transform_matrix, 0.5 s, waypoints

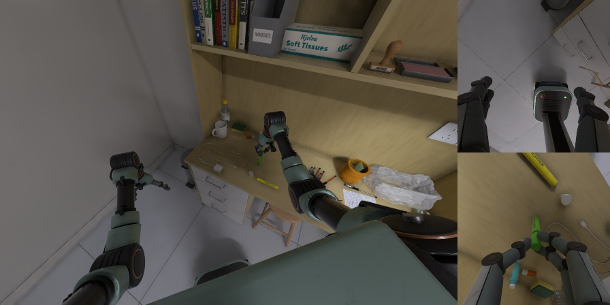R 597 -355 883, 12 -2 -99, 0 100 -2, 3, tips 0 -10 145, 12 13 146, -12 7 146. L 544 237 842, 0 0 -100, 0 -100 0, 126, tips 0 75 145, 12 -74 147, -12 -74 147. Camera 129 -22 1512, 62 -18 -76, -28 -96 0
right matrix: -0.993 0.004 0.115 0.597 0.002 1.000 -0.017 -0.355 -0.115 -0.016 -0.993 0.883; gripper: 0.003; thumb: 0.000 -0.010 0.145; index: 0.012 0.013 0.146; middle: -0.012 0.007 0.146
left matrix: 1.000 -0.001 -0.002 0.544 -0.001 -1.000 0.002 0.237 -0.002 -0.002 -1.000 0.842; gripper: 0.126; thumb: 0.000 0.075 0.145; index: 0.012 -0.074 0.147; middle: -0.012 -0.074 0.147

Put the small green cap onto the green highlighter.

right matrix: -0.993 0.003 0.115 0.597 0.002 1.000 -0.016 -0.355 -0.115 -0.016 -0.993 0.882; gripper: 0.000; thumb: 0.000 -0.002 0.142; index: 0.012 0.004 0.143; middle: -0.012 0.003 0.145
left matrix: 1.000 0.000 -0.001 0.544 0.000 -1.000 0.001 0.237 -0.001 -0.001 -1.000 0.842
